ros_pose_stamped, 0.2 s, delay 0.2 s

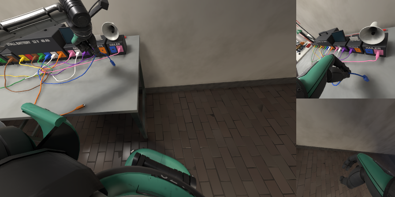R 394 -385 359, 1 1 -100, 96 -27 0, 24, tips 15 27 124, 24 66 125, 6 66 125, -10 40 66, -21 39 59. L 481 435 117, 10 0 -99, -31 -95 -4, 0, tips 15 -44 125, 25 -49 125, 7 -51 127, -10 -43 56, -22 -42 51. Base. Head 21 46. Camera 164 29 383, 48 25 -84, 35 -93 -8
right_pose: {position: {x: 0.3942, y: -0.3855, z: 0.3595}, orientation: {x: -0.796, y: -0.605, z: -0.006, w: 0.003}}
right_gripper: {position: 0.0237}
right_thumb: {thumb_x: 0.0152, thumb_y: 0.0272, thumb_z: 0.1243}
right_index: {index_x: 0.0237, index_y: 0.0655, index_z: 0.1249}
right_middle: {middle_x: 0.0063, middle_y: 0.0663, middle_z: 0.1251}
right_ring: {ring_x: -0.0098, ring_y: 0.0402, ring_z: 0.0660}
right_little: {little_x: -0.0213, little_y: 0.0391, little_z: 0.0594}
left_pose: {position: {x: 0.4807, y: 0.4350, z: 0.1171}, orientation: {x: -0.986, y: 0.156, z: -0.050, w: 0.010}}
left_gripper: {position: 0.0000}
left_thumb: {thumb_x: 0.0154, thumb_y: -0.0435, thumb_z: 0.1254}
left_index: {index_x: 0.0249, index_y: -0.0492, index_z: 0.1254}
left_middle: {middle_x: 0.0074, middle_y: -0.0505, middle_z: 0.1266}
left_ring: {ring_x: -0.0099, ring_y: -0.0433, ring_z: 0.0557}
left_little: {little_x: -0.0219, little_y: -0.0416, little_z: 0.0506}
base: {forward: 0.0000, left: 0.0000, turn_left: 0.000}
head: {pan: 0.371, tilt: 0.801}

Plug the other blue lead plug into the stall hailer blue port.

right_pose: {position: {x: 0.3940, y: -0.3855, z: 0.3596}, orientation: {x: -0.796, y: -0.605, z: -0.006, w: 0.003}}
right_gripper: {position: 0.0239}
right_thumb: {thumb_x: 0.0152, thumb_y: 0.0268, thumb_z: 0.1240}
right_index: {index_x: 0.0238, index_y: 0.0659, index_z: 0.1247}
right_middle: {middle_x: 0.0063, middle_y: 0.0670, middle_z: 0.1248}
right_ring: {ring_x: -0.0098, ring_y: 0.0399, ring_z: 0.0656}
right_little: {little_x: -0.0210, little_y: 0.0391, little_z: 0.0593}
left_pose: {position: {x: 0.4807, y: 0.4349, z: 0.1172}, orientation: {x: -0.986, y: 0.156, z: -0.050, w: 0.010}}
left_thumb: {thumb_x: 0.0169, thumb_y: -0.0603, thumb_z: 0.1195}
left_index: {index_x: 0.0216, index_y: -0.0405, index_z: 0.1215}
left_middle: {middle_x: 0.0058, middle_y: -0.0421, middle_z: 0.1223}
left_ring: {ring_x: -0.0100, ring_y: -0.0436, ring_z: 0.0556}
left_little: {little_x: -0.0215, little_y: -0.0417, little_z: 0.0506}
base: {forward: 0.0001, left: 0.0001, turn_left: 0.000}
head: {pan: 0.369, tilt: 0.801}
